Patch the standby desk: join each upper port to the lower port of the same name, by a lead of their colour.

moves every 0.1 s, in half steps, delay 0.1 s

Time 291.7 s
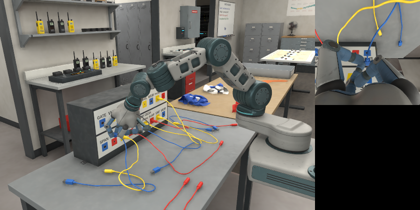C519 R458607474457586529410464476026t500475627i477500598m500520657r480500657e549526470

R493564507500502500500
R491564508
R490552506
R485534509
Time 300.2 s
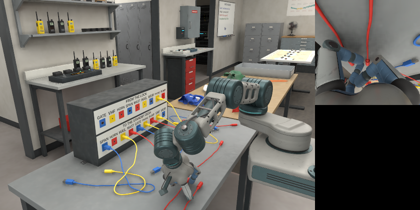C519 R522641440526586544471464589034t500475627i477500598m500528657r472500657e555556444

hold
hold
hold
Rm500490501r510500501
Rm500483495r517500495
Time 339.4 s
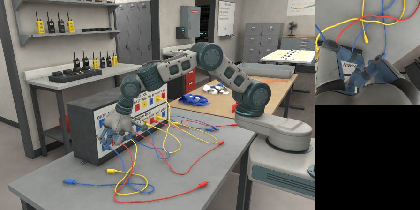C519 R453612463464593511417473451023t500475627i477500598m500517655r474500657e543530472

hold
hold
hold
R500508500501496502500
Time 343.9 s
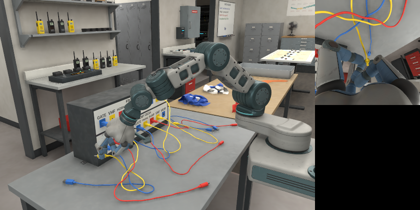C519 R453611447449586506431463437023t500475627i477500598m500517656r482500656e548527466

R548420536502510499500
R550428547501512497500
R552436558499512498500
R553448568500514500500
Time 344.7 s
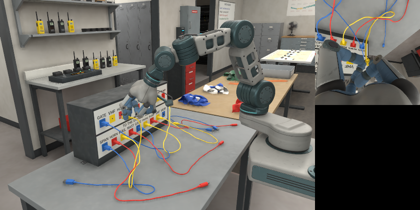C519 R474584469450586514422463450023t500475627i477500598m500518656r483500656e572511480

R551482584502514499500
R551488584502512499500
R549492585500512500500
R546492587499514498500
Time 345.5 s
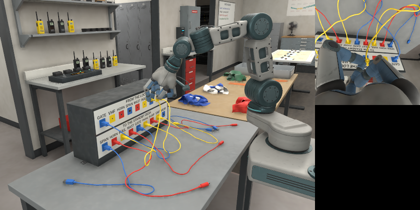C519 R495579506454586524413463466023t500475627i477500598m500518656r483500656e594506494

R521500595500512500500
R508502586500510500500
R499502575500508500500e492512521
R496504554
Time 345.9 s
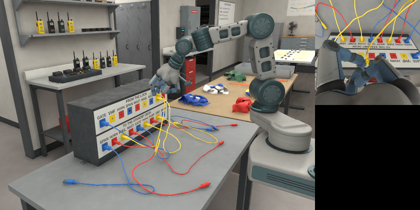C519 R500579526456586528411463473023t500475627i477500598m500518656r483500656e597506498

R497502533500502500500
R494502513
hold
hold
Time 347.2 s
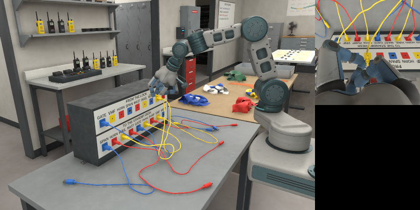C519 R498585534458586529410464477023t500475627i477500598m500518656r483500656e593508501

R490550506499506498500
R487534510
R482518513
R481506514
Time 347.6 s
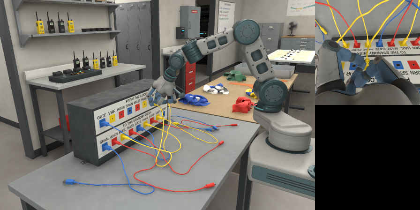C519 R496596536461587530408465481023t500475627i477500598m500518656r483500656e586511502

R481500511
R485498509
R488500507
hold
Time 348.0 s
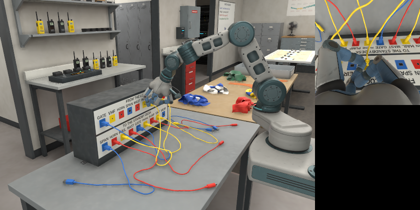C519 R492596538461587530408465481023t500475627i477500598m500518656r483500656e582513503

hold
hold
hold
hold
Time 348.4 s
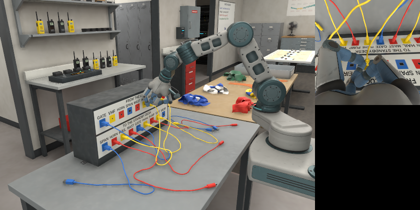C519 R491597539461587530408465481023t500475627i477500598m500518656r483500656e582513503

hold
R496500505
R491500508
R488500507
R488500507
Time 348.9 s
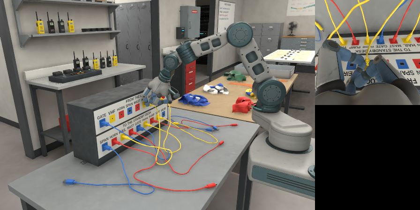C519 R491596539461587530408465481023t500475627i477500598m500517656r483500656e581513504

R487500510
R486500511
hold
hold
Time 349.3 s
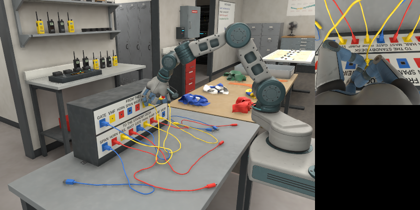C519 R489596540461587530408465481023t500475627i477500598m500517656r483500655e579514504

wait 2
R494500506
hold
R496500505
R500500500
R503500498
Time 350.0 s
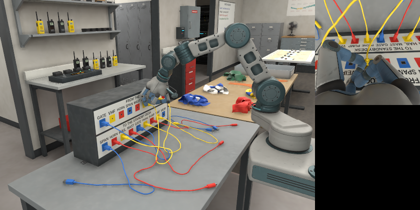C519 R489596540461587530408465481023t500475627i477500598m500517655r483500655e579514504

R507500496
R507500496
hold
hold
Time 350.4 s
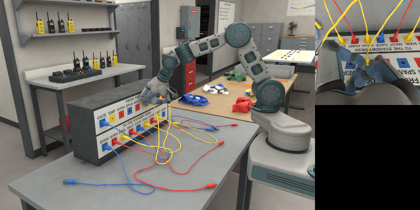C519 R489596540460587530408464481023t500475627i477500598m500517656r483500656e580513504

Rm500510499r490500499
hold
hold
Rm500511500r489500500
Rm500505502r495500502
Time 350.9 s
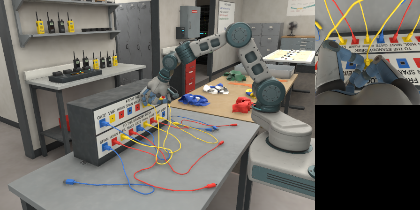C519 R490596540460587530408465481031t500475627i477500598m500525655r475500655e580513504

Rm500502502r498500502
Rm500498502r501500502
hold
hold
R508492490500504500500r501500501
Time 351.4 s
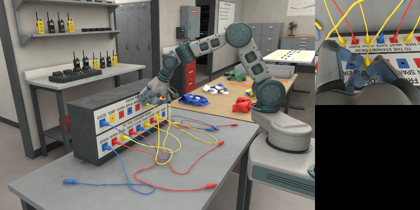C519 R490596540460587530408465481035t500475627i477500598m500529657r471500657e580513504

R519486477500510500500
R530486449500522500500
R538494428500536500500
R540504417502542499500
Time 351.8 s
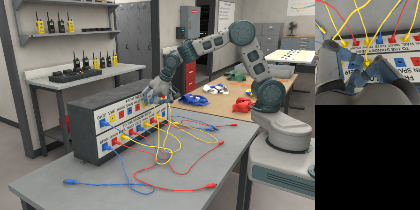C519 R494594535463587533407464489034t500475627i477500598m500528657r471500658e583511500

R539510418502544499500
R535514420502546499500
R534518421501546497500
R533520419499546498500e467514454
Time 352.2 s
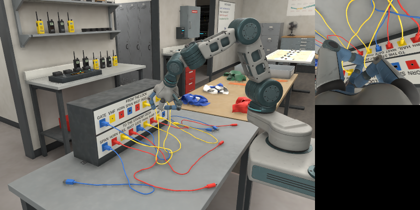C519 R502596518475586544409464519034t500475627i477500598m500528657r471500658e581510491

R534520421500546500500e467520450
R533522424502546499500
R530524423502544499500
R528524424501544497500
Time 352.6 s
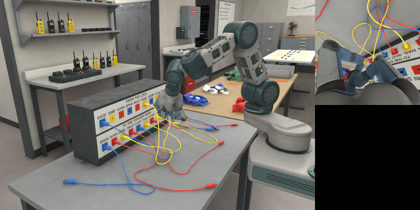C519 R510600501491586550420464548034t500475627i477500598m500528657r471500658e574513480

R531524427499546498500
R529524428500546500500
R529524428500544500500
R529526428499544498500
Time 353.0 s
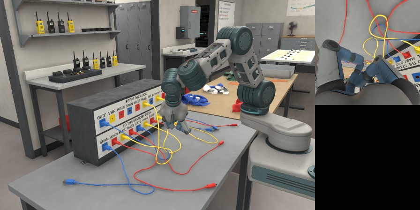C519 R517605485508586550440464572034t500475627i477500598m500528657r471500658e567517470

R530526430499546498500
R530526430500546500500
R531526432500544500500
R530526435499544498500e492550479
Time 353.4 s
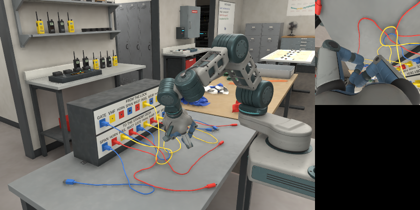C519 R524611469524586545468463587034t500475627i477500598m500528657r471500658e562523463

R530528435499544498500e498558482
R530530435497544499500
R530530435497544499500
R531532436497546499500
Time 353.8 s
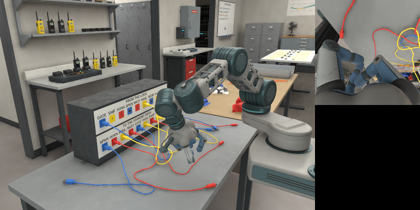C519 R531617454538586535497463593034t500475627i477500598m500528657r471500658e561534458

R531534436500544500500
R529534445500540500500
R524534455497532499500
R516530472497522499500
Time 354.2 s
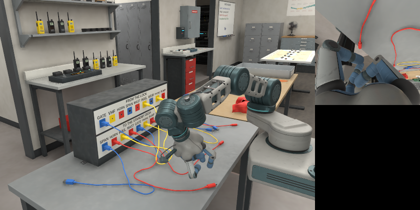C519 R538624440547585522527462589034t500475627i477500598m500528657r471500658e562550454

R508524483498512501500
R503512493
R502504499500502500500
hold
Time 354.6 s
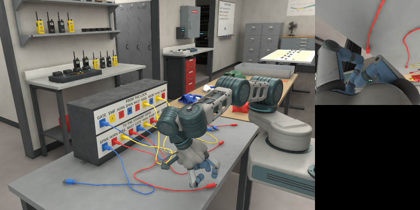C519 R540629436549586516536463586034t500475627i477500598m500528657r472500658e563557453

hold
hold
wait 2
R500508500
R500518500500498500500
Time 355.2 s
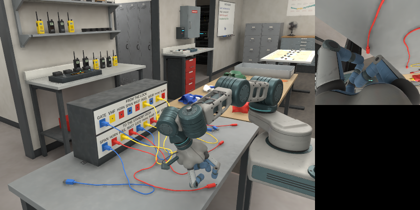C519 R540629436549586516537463585034t500475627i477500598m500528657r472500658e563558453

R502532499
R503540501500498500500
R501540502
R501534502498498501500
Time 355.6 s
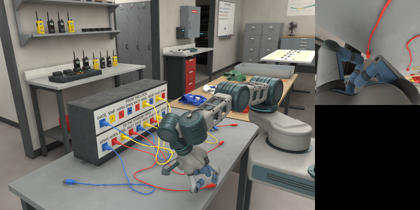C519 R541635436549586516536463586034t500475627i477500598m500528657r472500658e563563452

R500526500
R500518500
R500512500
R500508500
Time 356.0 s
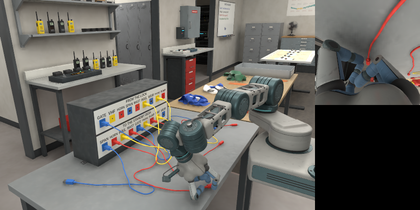C519 R541641436549586516535464586034t500475627i477500598m500528657r472500658e563569452

hold
hold
hold
Rm500490501r510500501
Rm500484496r517500495
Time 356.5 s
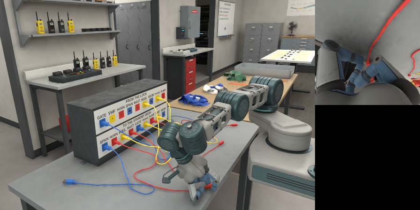C519 R541642436549586516535464586034t500475627i477500598m500528657r472500658e563570452

Rm500483495r518500494
Rm500479490r522500489
Rm500479488r522500488
R499502503500500500500m500479488
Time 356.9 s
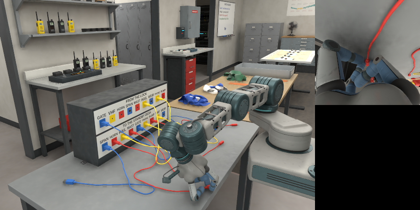C519 R541641436549586516535464586024t500475627i477500598m500518656r480500657e563570452

Rr521500488
Rm500481489
R500502500
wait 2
R497488502500498500500
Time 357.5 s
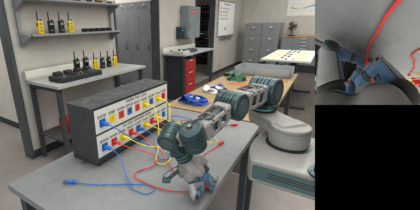C519 R541641436549586516535464586022t500475627i477500598m500516655r481500656e563570452

R493470507500492500500
R480448517500480500500
R468434524500468500500
R459434530500460500500
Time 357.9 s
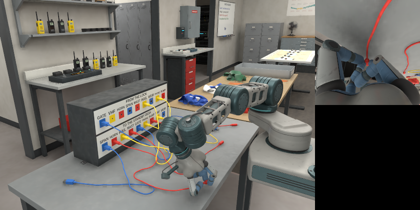C519 R539635438548586520529464589022t500475627i477500598m500516655r481500656e562562452

R459442532500456500500
R458446535500454500500
R458450535500454500500
R456454536501454502500
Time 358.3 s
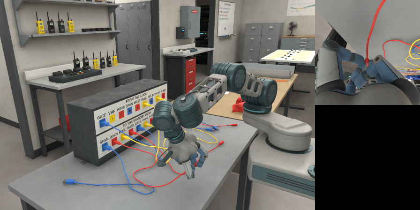C519 R529622445540586533500464593022t500475627i477500598m500516655r481500656e558542453

R457454538503454501500
R459456539503454501500
R459458539501452502500
R460458541501452502500
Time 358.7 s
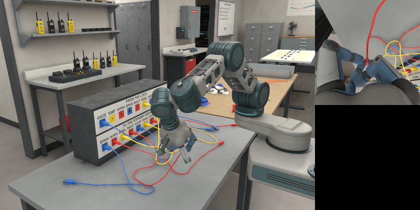C519 R520613453526586544469464588022t500475627i477500598m500516655r481500656e555526453

R460458541503452501500
R457460541503452501500
R458462542503452501500
R457462545503454501500
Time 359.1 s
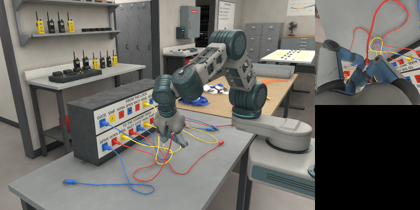C519 R510604462508586550440464571022t500475627i477500598m500516655r481500656e557518455

R458462547500454500500
R458462547500452500500
R458462547501454502500
R457462548501454502500
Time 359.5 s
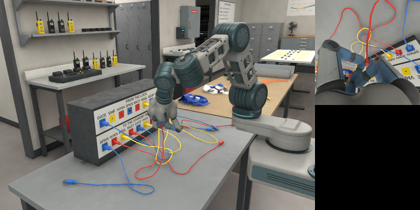C519 R501596472491586550419464546022t500475627i477500598m500516655r481500656e562513462

R455462549501454502500
R456464550500454500500
R455464549500454500500
R451464551501454502500
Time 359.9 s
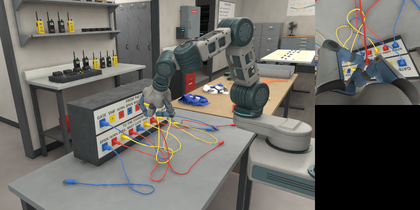C519 R491588483474586544408464516022t500475627i477500598m500516655r481500656e568509472

R451466554499456503500
R454472552498460501500
R457478545500466500500
R466488533500478500500
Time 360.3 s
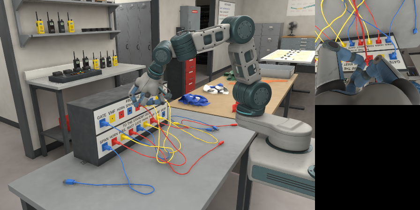C519 R480581493461586533408464486022t500475627i477500598m500516655r481500656e572508481

R475496520498490501500
R487500510499496503500
hold
hold
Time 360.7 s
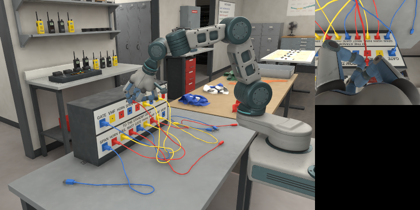C519 R474579498458586529410464476022t500475627i477500598m500516655r481500656e570509484

hold
hold
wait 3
R498510501
R497524502499502498500
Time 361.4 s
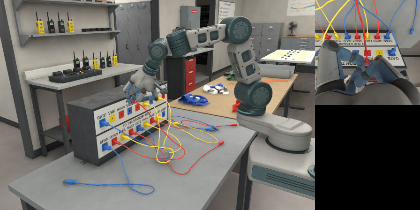C519 R474579498457586529410463476022t500475627i477500598m500516655r481500656e571508484

R495546503499506498500
R490562504499506498500
R489562505499506498500
R488552507499506498500
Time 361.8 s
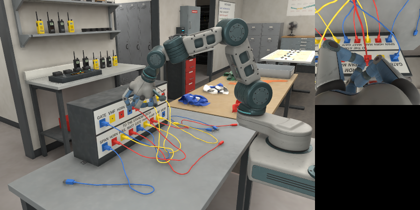C519 R473588499459586530409464479022t500475627i477500598m500516655r481500656e567510484

R485534509
R481516511
R481504514
R483502515
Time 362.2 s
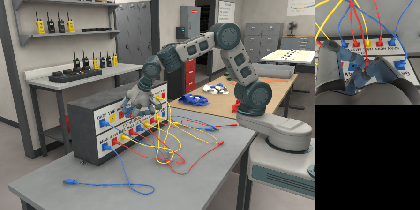C519 R470596501461587530408465481022t500475627i477500598m500516655r481500656e561513484

R484500512
R488500507e491512505
R493498504
hold
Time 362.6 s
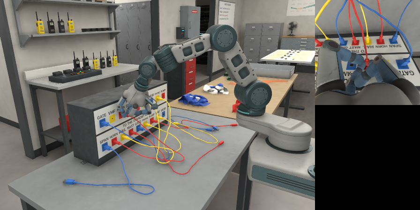C519 R466597503461587530408465481022t500475627i477500598m500516655r481500656e558515484

R498500501
hold
hold
hold
R497500502
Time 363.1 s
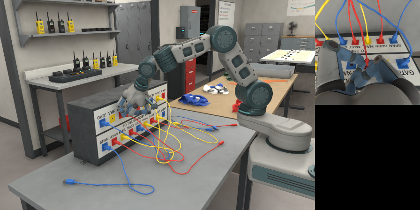C519 R466596503461587530408465481021t500475627i477500598m500516655r481500656e558516485

R496500505
R494500506
R492500510
hold
hold
